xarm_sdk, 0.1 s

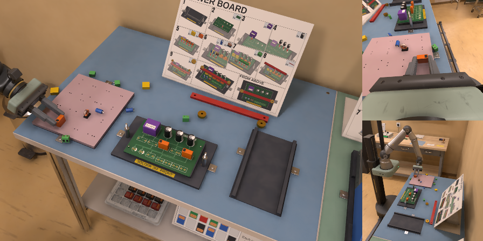R 437 -64 22, 2 -87 -49, -100 -2 0, 28. Base. Camera -4 -616 760, 61 22 -76, 40 -91 6
arm.set_servo_cartesian([436.6, -63.6, 22.1, -179.8, -60.7, -89.2])
arm.set_gripper_position(216)
base.move(0.0, 0.0, 0.0)

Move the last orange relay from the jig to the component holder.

arm.set_servo_cartesian([436.6, -63.6, 21.2, -178.8, -60.4, -90.0])
arm.set_gripper_position(332)
